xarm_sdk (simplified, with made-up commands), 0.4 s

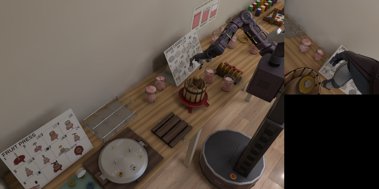R 459 94 295, 3 7 -100, 100 -3 3, 52, tips 13 7 105, 20 72 106, 6 71 105, -9 34 56, -18 33 50. Base. Camera 9 1264 1331, 41 -54 -74, -79 -61 0
arm.set_servo_cartesian([459.3, 94.4, 295.0, 178.3, -4.2, 88.6])
arm.set_gripper_position(547)
arm.move_thumb(12.7, 7.2, 104.7)
arm.move_index(19.8, 71.9, 105.6)
arm.move_middle(5.5, 71.5, 105.4)
arm.move_ring(-8.6, 33.9, 55.9)
arm.move_little(-18.2, 33.0, 50.4)
base.move(0.0, 0.0, 0.0)

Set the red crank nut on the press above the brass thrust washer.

arm.set_servo_cartesian([432.8, -5.6, 270.3, 179.6, -7.2, 99.6])
arm.set_gripper_position(553)
arm.move_thumb(12.8, 6.5, 104.7)
arm.move_index(19.5, 71.0, 105.6)
arm.move_middle(5.5, 71.6, 105.4)
arm.move_ring(-8.6, 33.9, 56.0)
arm.move_little(-18.0, 33.0, 50.4)
base.move(0.0, 0.2, 0.0)
